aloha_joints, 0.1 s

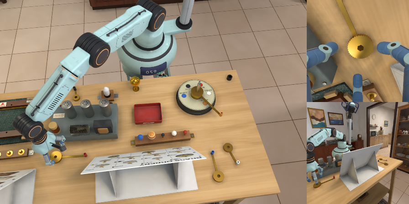R joints 52 64 41 8 69 11, 409 -544 55, 0 1 -100, 42 -91 -1, 70, tips 0 -43 146, 37 21 147, -38 21 147. Torso joints 257. Base. Camera 918 -238 1128, -51 14 -85, 26 96 0
[0.899, 1.120, 0.721, 0.131, 1.212, 0.200, 0.49, 0.000, -0.043, 0.146, 0.037, 0.021, 0.147, -0.038, 0.021, 0.147, 0.257, 0.000, 0.000, 0.000]

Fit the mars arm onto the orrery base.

[0.898, 1.123, 0.733, 0.132, 1.192, 0.199, 0.50, 0.000, -0.044, 0.146, 0.037, 0.021, 0.147, -0.038, 0.021, 0.147, 0.257, 0.000, 0.000, 0.000]
